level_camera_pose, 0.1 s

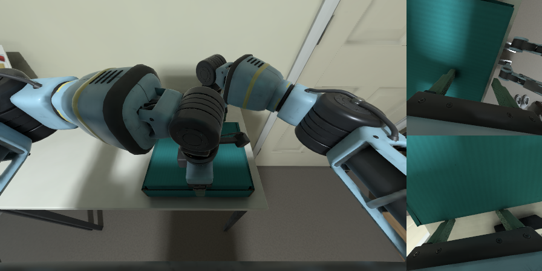R 26 378 398, 0 100 -1, -100 0 0, 92. L -7 339 160, 0 100 7, 0 7 -100, 84. Base. Head 0 49. Camera 422, 0 75 66, 100 0 0
R506594350500600499400500500092 L498585290500600507500507400084 B500500500 E500500

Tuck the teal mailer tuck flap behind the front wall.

L498585290500600504500504400083
